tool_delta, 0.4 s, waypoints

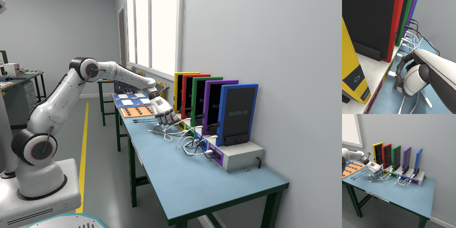R 18 419 1074, 35 93 9, 36 -4 -93, 0, tips 24 57 155, 32 76 158, 9 64 89, -15 61 79, -32 59 72. Base. Camera 452, 1 30 95, 100 -2 0

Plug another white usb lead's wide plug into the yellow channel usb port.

R504498499500500499500t502514492i498484490m500500500r501500500l501500501 B500500500
